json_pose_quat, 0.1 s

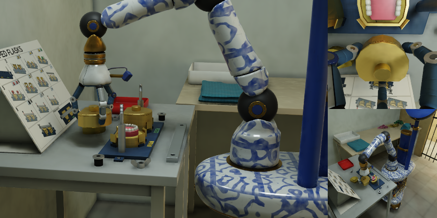R 511 48 88, -1 0 -100, 52 85 -1, 80, tips 0 -48 146, 41 24 146, -42 24 146. Base. Camera 222 1305 420, 8 -97 -24, -100 -8 2
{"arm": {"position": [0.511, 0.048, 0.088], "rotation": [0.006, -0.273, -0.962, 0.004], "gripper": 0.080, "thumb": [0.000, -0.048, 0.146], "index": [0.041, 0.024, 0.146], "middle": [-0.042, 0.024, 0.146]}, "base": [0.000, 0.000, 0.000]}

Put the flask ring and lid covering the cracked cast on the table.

{"arm": {"position": [0.536, 0.047, 0.047], "rotation": [0.001, -0.273, -0.962, 0.002], "gripper": 0.065, "thumb": [0.000, -0.023, 0.141], "index": [0.009, 0.005, 0.135], "middle": [-0.011, 0.007, 0.136]}}
